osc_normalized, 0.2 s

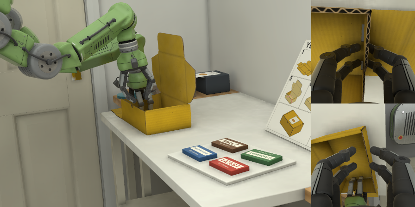R 465 -52 117, 14 0 -99, -98 14 -14, 26, tips 19 -21 147, 18 21 146, -18 21 146, -18 -21 147. L 528 132 16, 9 1 -100, -7 100 0, 7, tips 19 12 143, 18 -12 144, -18 -11 145, -18 11 145. Base. Camera 10 -1593 467, 30 92 -23, 94 -33 -7

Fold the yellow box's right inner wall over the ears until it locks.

[-0.037, 0.032, -0.071, -0.040, -0.024, 0.217, 0.71, 0.000, 0.007, -0.002, 0.000, -0.013, -0.003, 0.000, -0.013, -0.003, 0.000, 0.010, -0.002, 0.000, 0.000, 0.000, 0.000, 0.000, 0.000, 0.76, 0.000, -0.007, 0.001, 0.000, 0.006, 0.005, 0.000, -0.030, 0.003, 0.000, 0.027, 0.005, 0.000, 0.000, 0.000]
